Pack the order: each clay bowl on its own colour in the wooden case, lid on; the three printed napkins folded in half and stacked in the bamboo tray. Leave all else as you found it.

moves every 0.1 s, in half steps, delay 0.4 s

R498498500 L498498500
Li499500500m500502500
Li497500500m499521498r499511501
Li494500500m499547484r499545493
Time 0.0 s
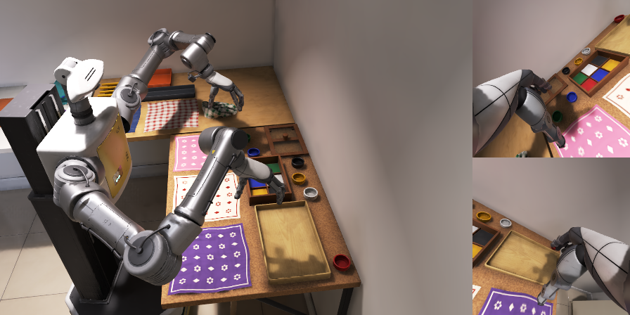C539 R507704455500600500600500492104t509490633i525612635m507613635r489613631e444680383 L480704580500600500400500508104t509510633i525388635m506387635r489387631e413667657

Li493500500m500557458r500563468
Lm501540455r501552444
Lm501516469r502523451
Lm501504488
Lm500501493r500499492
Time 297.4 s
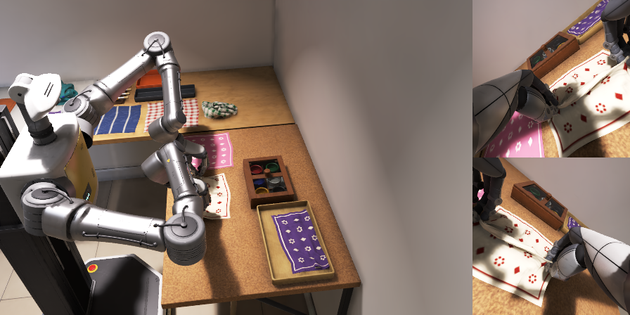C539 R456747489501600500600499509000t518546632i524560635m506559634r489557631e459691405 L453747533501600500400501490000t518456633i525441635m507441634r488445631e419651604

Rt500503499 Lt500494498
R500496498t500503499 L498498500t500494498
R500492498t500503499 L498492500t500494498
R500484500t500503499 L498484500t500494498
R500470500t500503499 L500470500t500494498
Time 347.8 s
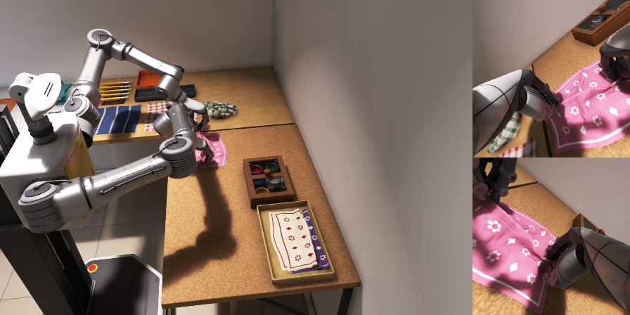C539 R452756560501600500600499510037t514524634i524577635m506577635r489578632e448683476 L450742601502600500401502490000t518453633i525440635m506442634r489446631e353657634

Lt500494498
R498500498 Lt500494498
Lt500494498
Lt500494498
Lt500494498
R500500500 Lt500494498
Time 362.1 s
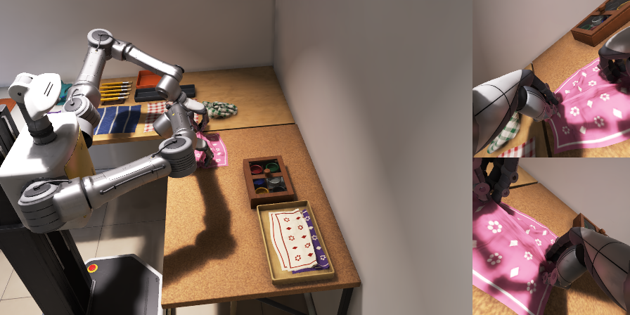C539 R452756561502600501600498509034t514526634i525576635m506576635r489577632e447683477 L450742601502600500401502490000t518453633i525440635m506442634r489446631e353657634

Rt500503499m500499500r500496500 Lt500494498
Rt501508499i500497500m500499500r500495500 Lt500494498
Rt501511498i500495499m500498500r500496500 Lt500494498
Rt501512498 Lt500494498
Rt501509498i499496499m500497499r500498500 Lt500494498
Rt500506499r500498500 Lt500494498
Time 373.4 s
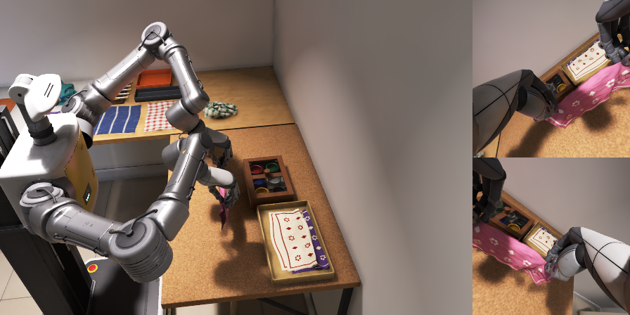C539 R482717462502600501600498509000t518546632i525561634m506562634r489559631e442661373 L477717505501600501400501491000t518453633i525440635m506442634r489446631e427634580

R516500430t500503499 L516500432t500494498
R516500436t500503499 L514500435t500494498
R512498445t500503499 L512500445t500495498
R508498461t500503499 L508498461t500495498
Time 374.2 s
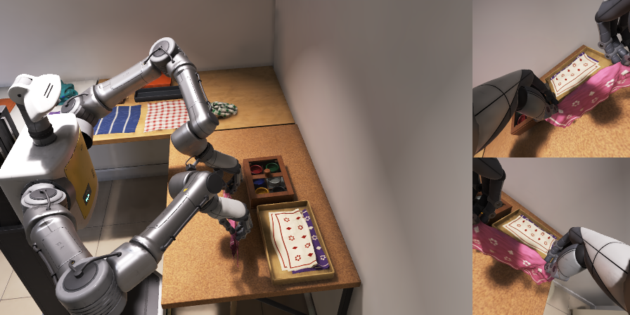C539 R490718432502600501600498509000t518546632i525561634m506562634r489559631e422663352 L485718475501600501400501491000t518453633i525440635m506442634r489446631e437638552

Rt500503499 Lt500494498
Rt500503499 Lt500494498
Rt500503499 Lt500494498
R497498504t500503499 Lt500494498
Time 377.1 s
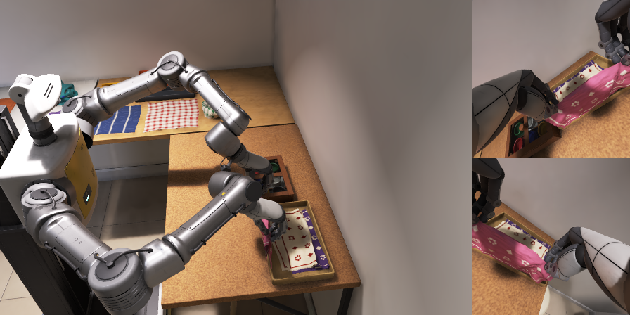C539 R515719432501600500600499508000t518546632i525561634m506562634r489559631e434668362 L510719476501600500400501492000t518453633i525440635m506442634r489446631e442648548

R502508502t500503499 L502508502t500494498
R502512502t500503499 L502512502t500494498
R504512503t500503499 L504514503t500494498
R506512503t500503499 L506512503t500494498
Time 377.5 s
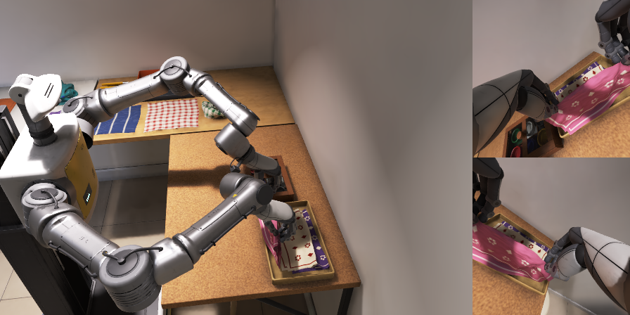C539 R521721433501600500600499508000t518546632i525561634m506562634r489559631e437670365 L516721477502600500400502492000t518453633i525440635m506442634r489446631e444651547

R506512503t500503499 L508512503t500494498
R508512503t500503499 L508510503t500494498
R510510501t500503499 L510510503t500494498
R510508501t500503499 L510510501t500494498
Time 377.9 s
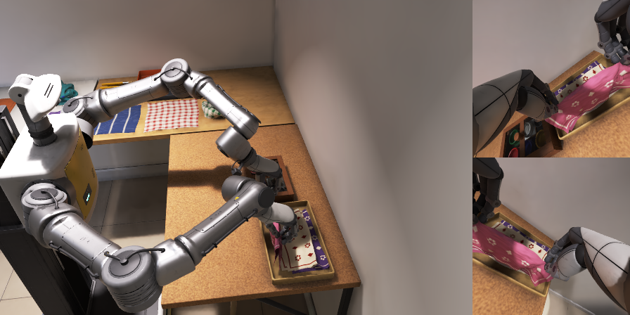C539 R522724433501600500600499509000t518546632i525561634m506562634r489559631e438672365 L518724477502600500400502492000t518453633i525440635m506442634r489446631e444653547

R512506504t500503499 L512508502t500494498
R512506504t500503499 L510506503t500494498
R508504503t500503499 L508504503t500494498
R504502503t500503499 L504502503t500494498
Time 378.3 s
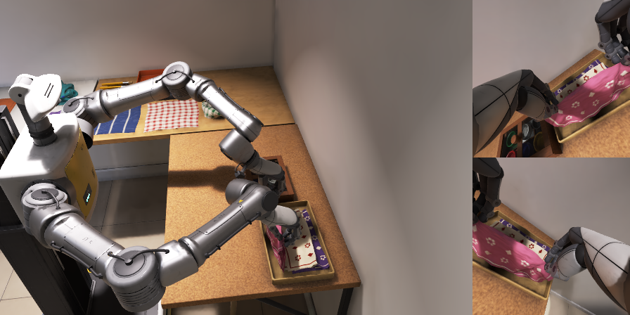C539 R524727433501600500600499509000t518546632i525561634m506562634r489559631e439673366 L520727477502600500400502492000t518453633i525440635m506442634r489446631e445656546

Rt500503499 L500500502t500494498
R498498502t500503499 Lt500494498
Rt500503499 Lt500494498
Rt500503499 Lt500494498
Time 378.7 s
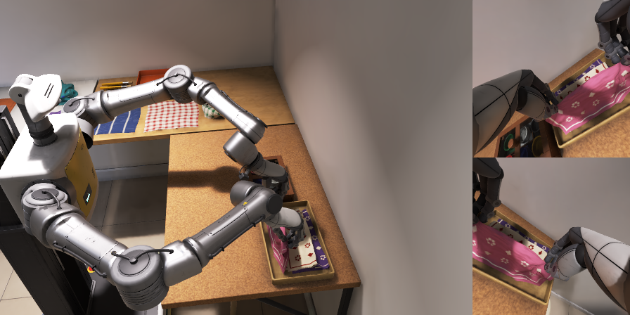C539 R527729434501600500600499508000t518546632i525561634m506562634r489559631e441675368 L523729477502600500400502492000t518453633i525440635m506442634r489446631e446658545

Rt500503499 Lt500494498
Rt500503499 Lt500494498
R500500502t500503499 L498500502t500494498
R500502502t500503499 L500502502t500494498
R500506502t500503499 L500506502t500494498
R502510502t500503499 L500510502500498500500t500494498
R504514503t500503499 L502514502t500494498
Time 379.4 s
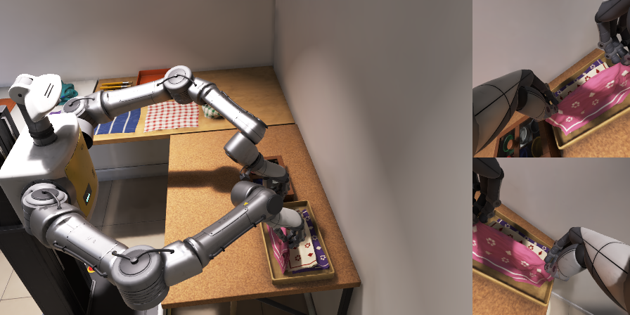C539 R527729434501600500600499508000t518546632i525561634m506562634r489559631e441675368 L523729477502600500400502492000t518453633i525440635m506442634r489446631e446658545

R504516503t500503499 L504516503t500494498
R504516501t500503499 L504516503t500494498
R506514501500500498500t500503499 L504516503t500494498
R508514503t500503499 L506514503t500494498
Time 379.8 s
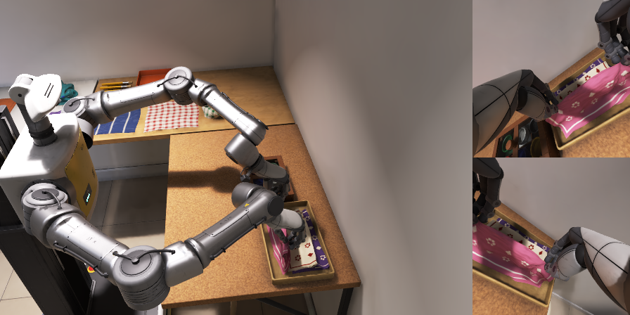C539 R528731434501600500600499509000t518546632i525561634m506562634r489559631e441676368 L523731477502600500400502491000t518453633i525440635m506442634r489446631e446659544

R510512503t500503499 L508512503t500494498
R512512504t500503499 L510512503t500494498
R512512504t500503499 L510512503t500494498
R512510504t500503499 L510510503t500494498
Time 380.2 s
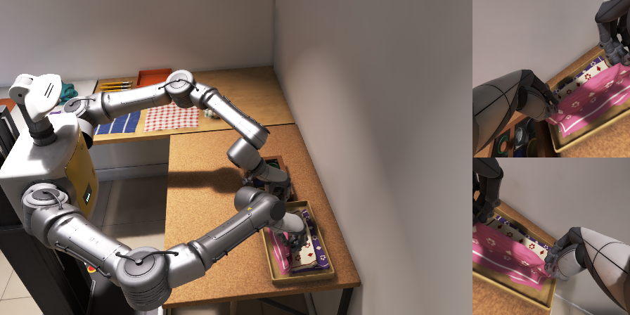C539 R530735434502600500600498509000t518546632i525561634m506562634r489559631e442678369 L525735477502600500400502491000t518453633i525440635m506442634r489446631e447662543

R512510502t500503499 L510510501t500494498
R512510502t500503499 L512510504t500494498
R512510504t500503499 L512510504t500494498
R512510504t500503499 L510510503t500494498
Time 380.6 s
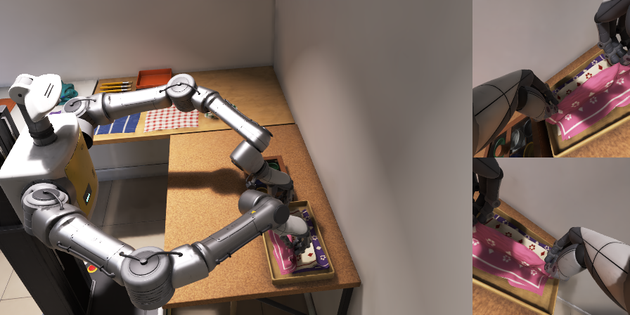C539 R533738435502600500600498509000t518546632i525561634m506562634r489559631e444680371 L527738478502600500400502491000t518453633i525440635m506442634r489446631e447665542

R512510502t500503499 L510512501t500494498
R512510502t500503499 L510510503t500494498
R512510504t500503499 L510510503t500494498
R514508504t500503499 L512510504t500494498
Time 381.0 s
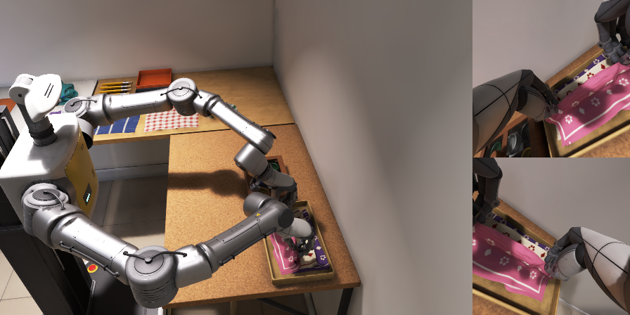C539 R536741435502600500600498509000t518546632i525561634m506562634r489559631e445682373 L530740478502600500400502491000t518453633i525440635m506442634r489446631e448668540

R514508504t500503499 L512510502t500495498
R512508502t500503499 L510510501t500494498
R512508502t500503499 L510508503t500494498
R514508504t500503499 L512508504t500494498
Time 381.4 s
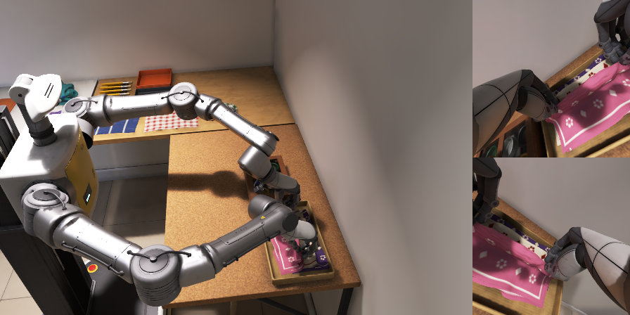C539 R539744435502600500600498509000t518546632i525561634m506562634r489559631e447684375 L533743478502600500400502491000t518453633i525440635m506442634r489446631e448671539

R514508504t500503499 L512508504t500494498
R514510504t500503499 L512510504t500494498
R514508502t500503499 L512508504t500494498
R512506502t500503499 L510508503t500494498
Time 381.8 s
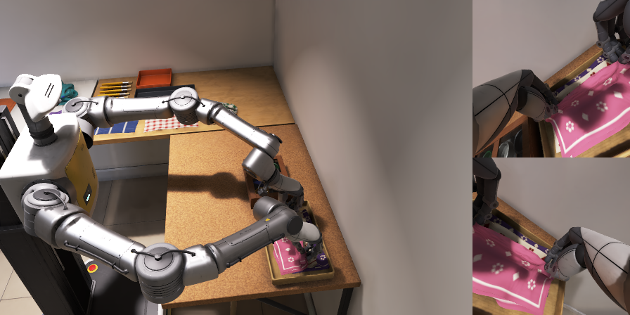C539 R542746435502600500600498509000t518546632i525561634m506562634r489559631e448685378 L536746479502600500400502491000t518453633i525440635m506442634r489446631e449675536

R508506501t500503499 L508506503t500494498
R506504503t500503499 L504502503t500494498
Rt500503499 L500500502t500494498
Rt500503499 Lt500494498
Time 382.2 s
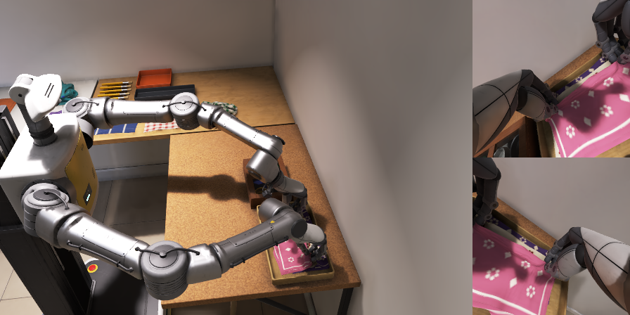C539 R546748436502600500600498509000t518546632i525561634m506562634r489559631e450687381 L540748479502600500400502491000t518453633i525440635m506442634r489446631e449678534

Rt500503499 Lt500494498
Rt500503499 Lt500494498
Rt500503499 L498498502t500494498
Rt500503499 Lt500494498
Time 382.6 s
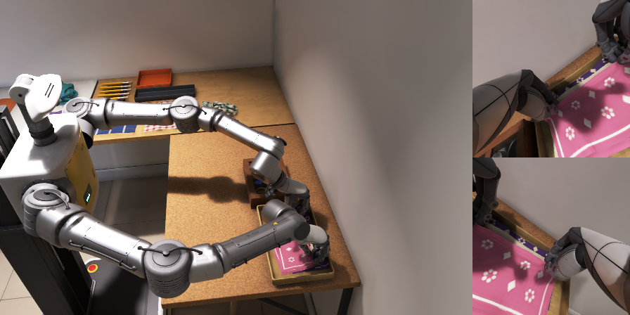C539 R548750436502600500600498509000t518546632i525561634m506562634r489559631e451688383 L541750479502600500400502491000t518453633i525440635m506442634r489446631e449680532

Rt500503499 Lt500494498
Rt500503499 Lt500494498
Rt500503499 Lt500494498
Rt500503499 L495496503t500494498
Rt500503499 L493496503t500494498
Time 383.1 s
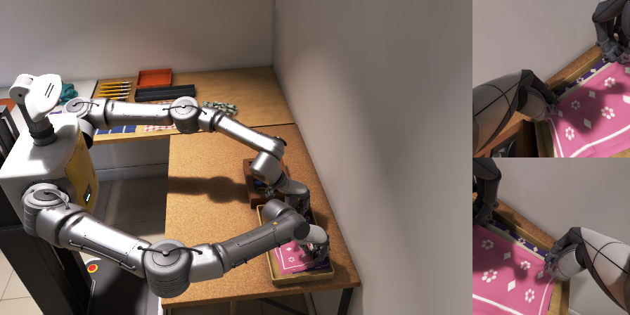C539 R548750436502600500600498509000t518546632i525561634m506562634r489559631e451688383 L542750479502600500400502491000t518453633i525440635m506442634r489446631e449681532

Rt500503499 Lt500494498
Rt500503499 Lt500494498
Rt500503499 Lt500494498
Rt500503499 Lt500494498
Rt500503499 L496496501t500494498
R494494501t500503499 L494494501t500494498
R490490501t500503499 L490490503t500494498
R486486500t500503499 L488486502t500494498
R482484499t500503499 L484482502t500494498
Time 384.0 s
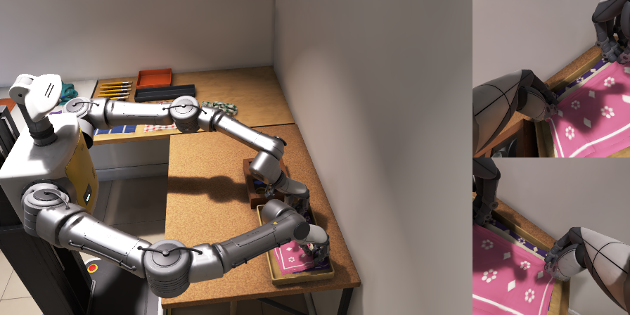C539 R548750436502600500600498509000t518546632i525561634m506562634r489559631e451688383 L541750479502600500400502491000t518453633i525440635m506442634r489446631e449680532

R480482499t500503499 L482480501t500494498
R478482499t500503499 L480480501500500502500t500494498
R478480499t500503499 L480480501t500494498
R480480499500498502500t500503499 L482478499t500494498
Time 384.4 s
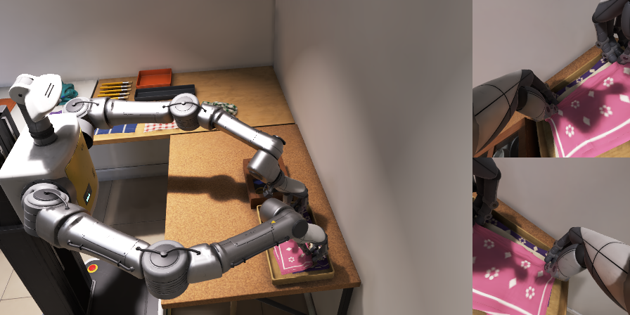C539 R546748436502600500600498509000t518546632i525561634m506562634r489559631e450687381 L540748479502600500400502491000t518453633i525440635m506442634r489446631e449678533

R480480501t500503499 L482478499t500494498
R478480501t500503499 L482480501t500494498
R480480499t500503499 L480480501t500494498
R482478499t500503499 L480478499t500494498
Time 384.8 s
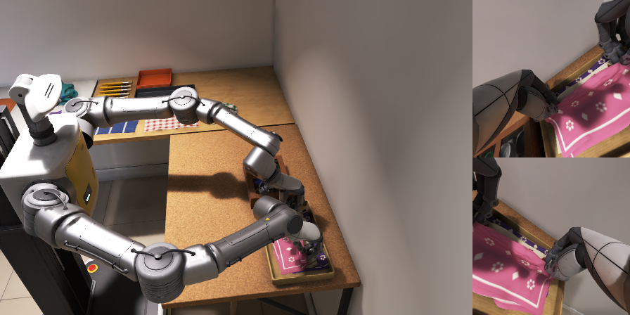C539 R542745435502600500600498509000t518546632i525561634m506562634r489559631e448685378 L536744479501600500400501491000t518453633i525440635m506442634r489446631e449674537

R480478499t500503499 L482478499t500494498
R480478501t500503499 L482480501t500494498
R482480501t500503499 L482480501t500494498
R482478499t500503499 L482478501t500494498
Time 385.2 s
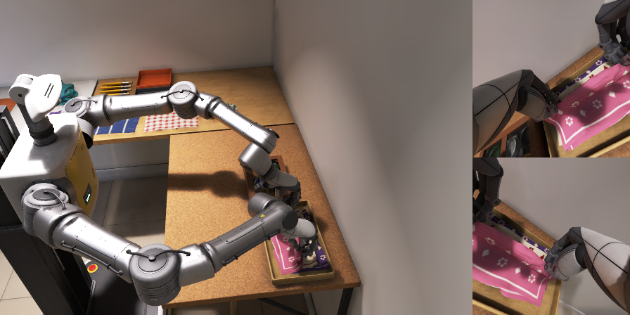C539 R538741435502600500600498509000t518546632i525561634m506562634r489559631e446682375 L533740478501600500400501491000t518453633i525440635m506442634r489446631e448670539

R482478499t500503499 L480478499t500495498
R480478501t500503499 L480480501t500495498
R480478501t500503499 L482480501t500494498
R482478501t500503499 L484478500t500494498
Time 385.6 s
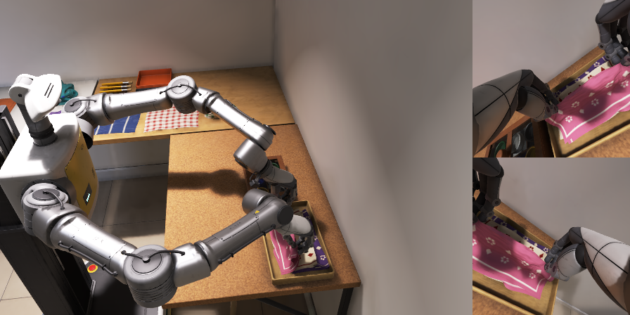C539 R534737434502600500600498509000t518546632i525561634m506562634r489559631e445680372 L529736478501600500400501491000t518453633i525440635m506442634r489446631e448666541

R484478500t500503499e496486497 L484478500t500494498
R486476500t500503499 L486478502t500494498
R488474500t500503499 L490476503t500494498
R494472501t500503499 L496474501t500494498
